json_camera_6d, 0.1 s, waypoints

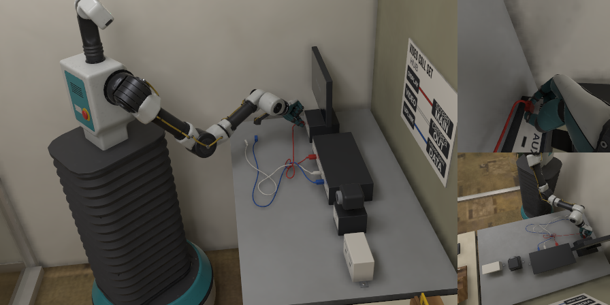R 299 -126 2136, 72 57 38, 5 -60 80, 6, tips 16 31 124, 17 61 126, 7 45 64, -10 43 57, -22 42 52. Base. Camera 1192, -10 -82 -57
{"arm": {"position": [0.299, -0.126, 2.136], "rotation": [-0.687, 0.561, 0.462, 0.052, -0.596, 0.802], "gripper": 0.006, "thumb": [0.016, 0.031, 0.124], "index": [0.017, 0.061, 0.126], "middle": [0.007, 0.045, 0.064], "ring": [-0.010, 0.043, 0.057], "little": [-0.022, 0.042, 0.052]}, "base": [0.000, 0.000, 0.000]}

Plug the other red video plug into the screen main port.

{"arm": {"position": [0.307, -0.125, 2.133], "rotation": [-0.682, 0.565, 0.465, 0.055, -0.594, 0.803], "gripper": 0.000, "thumb": [0.019, 0.059, 0.112], "index": [0.021, 0.033, 0.113], "middle": [0.007, 0.045, 0.063], "ring": [-0.010, 0.043, 0.057], "little": [-0.022, 0.042, 0.051]}, "base": [0.000, 0.000, 0.000]}
